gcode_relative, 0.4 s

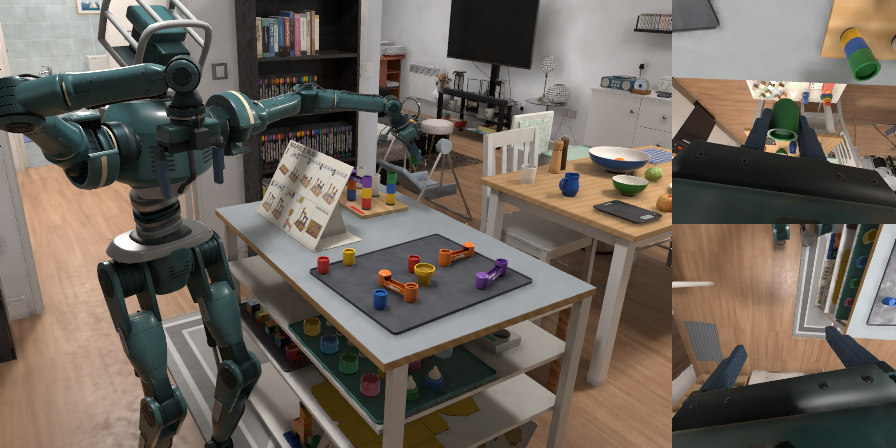R 443 -187 431, 0 0 -100, 0 100 0, 110. L 234 874 242, 24 43 -87, -86 51 1, 35. Base. Camera 1361 -784 779, -62 69 -38, 74 68 1

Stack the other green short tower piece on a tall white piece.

T2 G91 G1 X0.0 Y0.0 Z0.0 A0.0 B0.0 C0.0 S23.8
M100 (base) -46.8 14.1 2.0
